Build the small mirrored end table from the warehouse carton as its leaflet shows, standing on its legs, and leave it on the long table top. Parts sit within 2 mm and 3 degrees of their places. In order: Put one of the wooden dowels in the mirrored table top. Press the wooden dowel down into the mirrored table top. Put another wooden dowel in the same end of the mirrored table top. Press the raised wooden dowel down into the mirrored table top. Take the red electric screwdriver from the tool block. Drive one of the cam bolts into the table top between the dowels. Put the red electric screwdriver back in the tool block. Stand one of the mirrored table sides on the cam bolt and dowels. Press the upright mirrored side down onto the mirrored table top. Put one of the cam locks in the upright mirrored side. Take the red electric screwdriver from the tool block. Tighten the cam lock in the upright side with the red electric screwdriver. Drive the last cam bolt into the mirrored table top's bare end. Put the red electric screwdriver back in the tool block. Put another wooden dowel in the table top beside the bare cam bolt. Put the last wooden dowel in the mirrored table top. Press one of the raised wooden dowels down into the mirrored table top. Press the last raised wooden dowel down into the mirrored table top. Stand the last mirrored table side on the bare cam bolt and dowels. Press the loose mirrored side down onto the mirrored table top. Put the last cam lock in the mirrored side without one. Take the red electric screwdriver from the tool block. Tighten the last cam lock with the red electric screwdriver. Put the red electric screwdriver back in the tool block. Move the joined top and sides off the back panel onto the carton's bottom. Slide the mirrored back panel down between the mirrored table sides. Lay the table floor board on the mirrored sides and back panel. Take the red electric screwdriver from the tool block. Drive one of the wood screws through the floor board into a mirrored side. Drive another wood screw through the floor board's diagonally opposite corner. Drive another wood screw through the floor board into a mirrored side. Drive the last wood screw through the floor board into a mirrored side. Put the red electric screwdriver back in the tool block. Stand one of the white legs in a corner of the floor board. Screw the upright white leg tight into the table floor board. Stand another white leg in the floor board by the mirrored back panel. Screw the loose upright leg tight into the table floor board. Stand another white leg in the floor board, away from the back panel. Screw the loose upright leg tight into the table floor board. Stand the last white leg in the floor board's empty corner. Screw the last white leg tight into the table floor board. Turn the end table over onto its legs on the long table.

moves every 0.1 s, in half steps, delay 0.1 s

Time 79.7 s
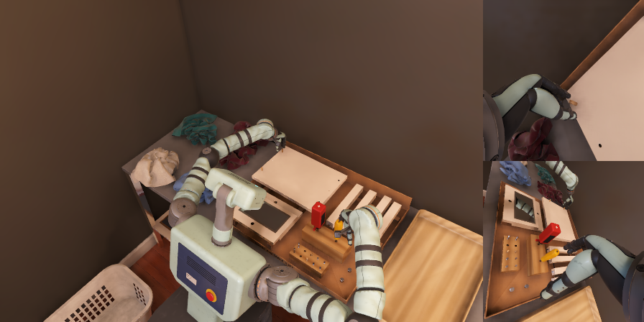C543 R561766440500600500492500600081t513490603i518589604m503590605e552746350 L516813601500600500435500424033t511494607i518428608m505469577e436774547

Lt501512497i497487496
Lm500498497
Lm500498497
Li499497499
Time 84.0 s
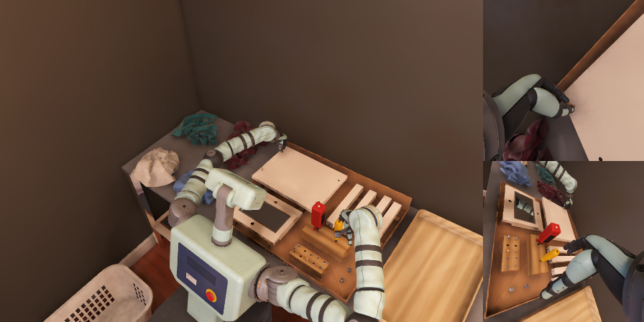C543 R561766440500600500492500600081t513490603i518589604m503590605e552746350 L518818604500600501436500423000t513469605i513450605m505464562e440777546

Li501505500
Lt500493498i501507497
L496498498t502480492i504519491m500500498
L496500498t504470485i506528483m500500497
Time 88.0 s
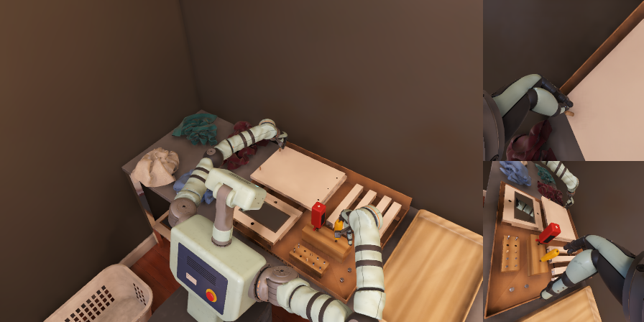C543 R561766440500600500492500600081t513490603i518589604m503590605e552746350 L519814604500600501436500423000t508460602i517463604m505463559e440774546

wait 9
Li500497501
hold
hold
hold
hold
hold
hold
hold
hold
L476498495
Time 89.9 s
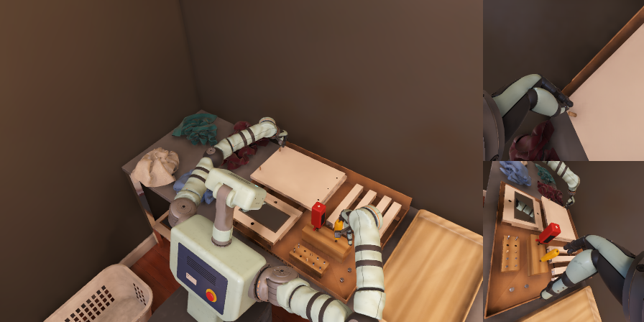C543 R561766440500600500492500600081t513490603i518589604m503590605e552746350 L519812603500600501436500423000t508460602i517462604m505463560e441773546

L452500489
L429502485
L419504484
L422510481
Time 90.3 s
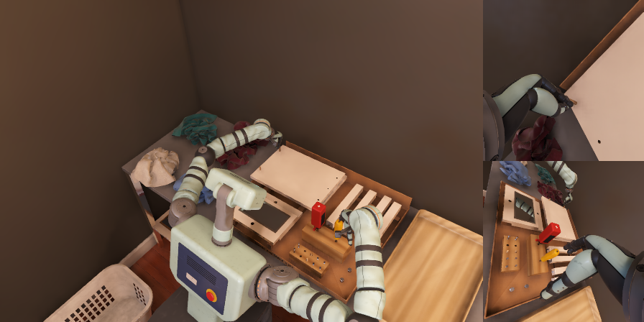C543 R561766440500600500492500600081t513490603i518589604m503590605e552746350 L510813602500600501436501423000t508460602i517462604m505463560e428773549

L434516481
L456528480
L477538480
L487538480
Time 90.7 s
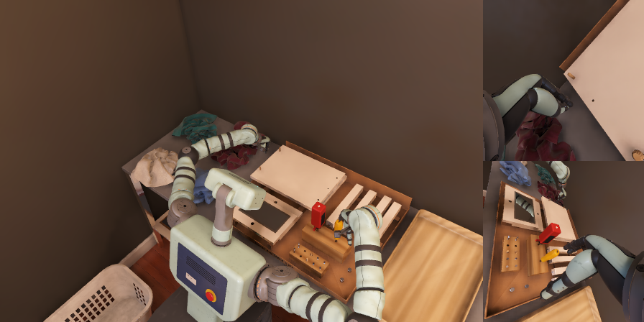C543 R561766440500600500492500600081t513490603i518589604m503590605e552746350 L496818597500600501436501423000t508460602i517462604m505463560e411774550

L494532481498502499500e496508500
L502518483
L507504486
L511500487
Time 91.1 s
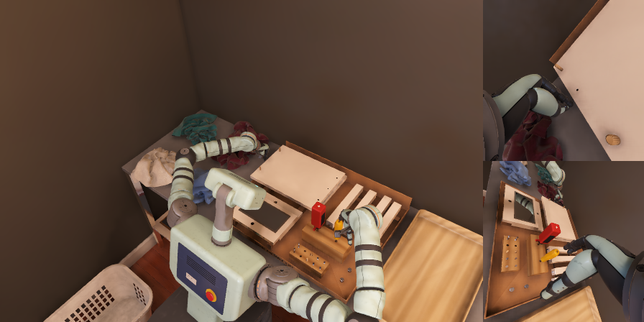C543 R561766440500600500492500600081t513490603i518589604m503590605e552745350 L495824594501600501435501424000t508460602i517462604m505463560e410775550

L511498487
L511496487
L507494490
L502488496
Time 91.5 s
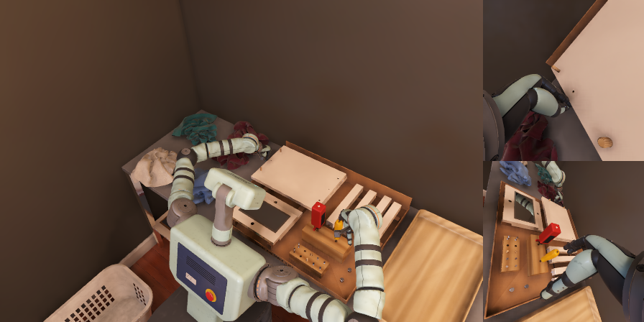C543 R561766441500600499492501600081t513490603i518589604m503590605e552745350 L498825592500600500435501424000t508460602i517463604m505463560e412775550

L499478502
L503460504
L512450504
L525450508
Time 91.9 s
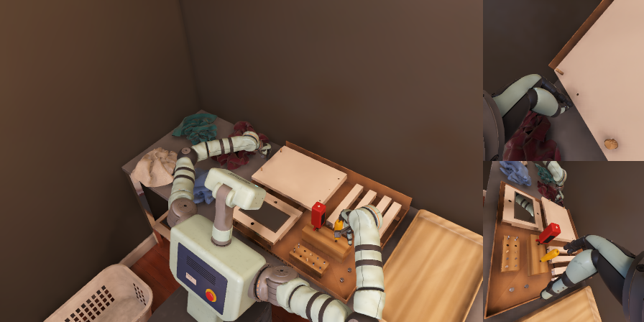C543 R561766440500600500492501600081t513490603i518589604m503590605e552745350 L498820592501600500435501424000t508460602i517462604m505463560e412773550

L539458517
L555470529
L564480538
L558486536
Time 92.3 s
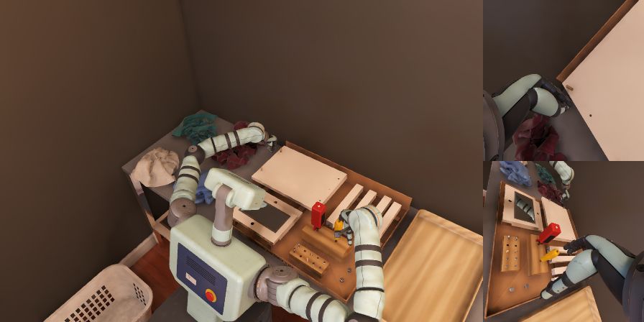C543 R561766440500600500492501600081t513490603i518589604m503590605e552745350 L507812596500600500435500424000t508460602i517462604m505463560e423772550

L545490527
L522492513
L505496503503498499500
hold
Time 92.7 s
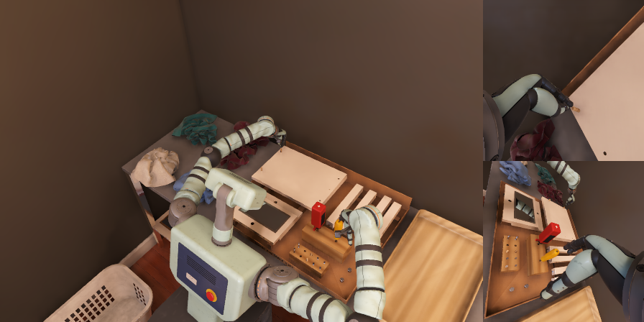C543 R561766440500600500492500600081t513490603i518589604m503590605e552745350 L517810603500600499435500424000t508460602i517462604m505463560e438772546

hold
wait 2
L496496498i501497501
Lt500505502i500491503m500501505
Lt500519504i501476505m499496522
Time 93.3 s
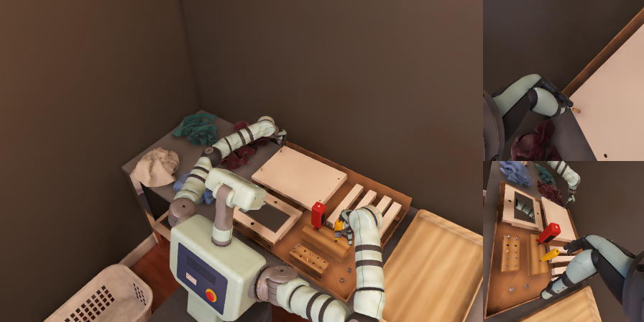C543 R561766440500600500492500600081t513490603i518589604m503590605e552745350 L517810603500600500436500423000t508460602i517462604m505463560e438772546

Lt501536503i504460503m498476539
Lt502537501i502461499m498455538
Lt503534497m499457523
Li499486496m500472506
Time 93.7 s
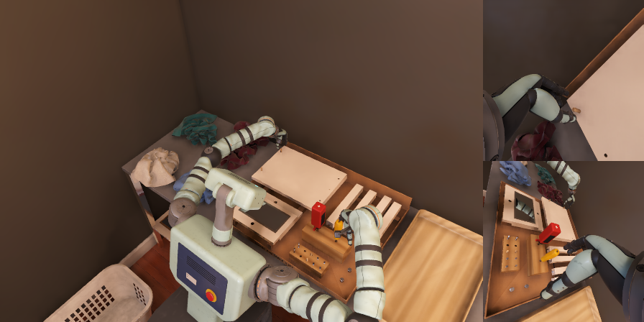C543 R561766440500600500492500600081t513490603i518589604m503590605e552745350 L517810603500600500436501423042t508490606i520427608m503444599e438772546

Lt502511497i499492497m500485499
Lt501504499m500491499
Lt501501500
hold
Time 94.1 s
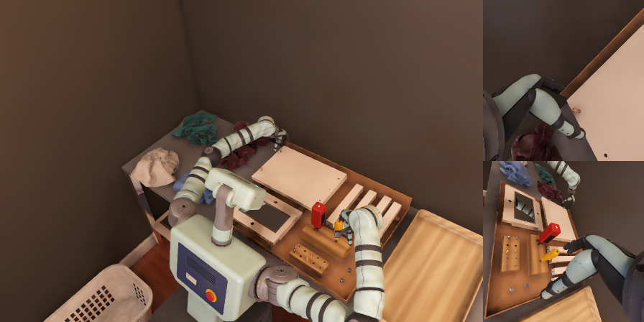C543 R561766440500600500492500600081t513490603i518589604m503590605e552745350 L517810603500600500436501423081t511510603i519415606m503413605e438772546

Lt501500500
Li499496498
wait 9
L496500500t500491501i500502500m500504500
L496504503t500485501i500507500m500510500
L496508504t500483501i500509500m500513500
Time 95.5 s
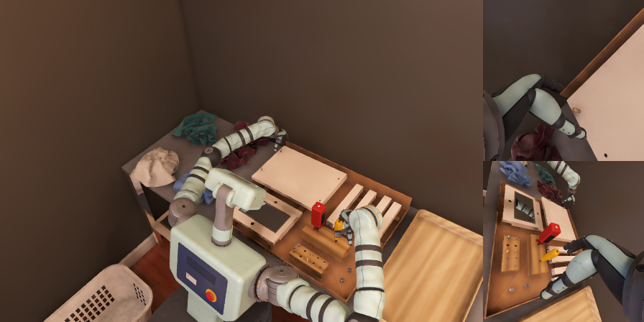C543 R561766440500600500492500600081t513490603i518589604m503590605e552745350 L517810603500600500436501423081t512508603i518415606m503411605e438772546

L496510504t500485501i500507499m500513500
L496506503500502500500t500487500i500508499m500512500
Lt500489500i500510499m500512500
L496498498500500500500t500490500i500511500m500512500
